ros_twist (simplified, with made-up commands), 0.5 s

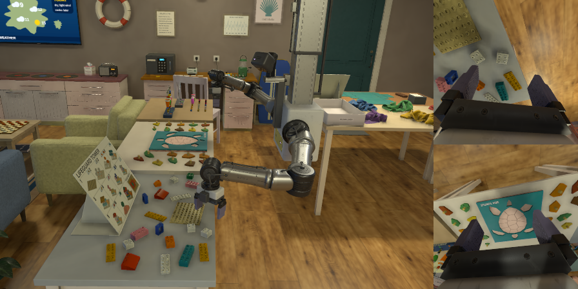R 420 -420 292, 0 0 -100, 0 100 0, 94. L 452 575 118, 1 -3 -100, -82 58 -2, 94. Base. Camera 458 1737 832, -2 -93 -36, -100 1 2

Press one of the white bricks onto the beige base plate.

right_twist: {linear: {x: 0.000, y: 0.000, z: 0.000}, angular: {x: 0.00, y: 0.00, z: 0.00}}
right_gripper: {position: 0.094}
left_twist: {linear: {x: 0.017, y: -0.002, z: -0.011}, angular: {x: 0.04, y: 0.01, z: 0.06}}
left_gripper: {position: 0.094}
cmd_vel: {linear: {x: 0.000, y: 0.000}, angular: {z: 0.000}}
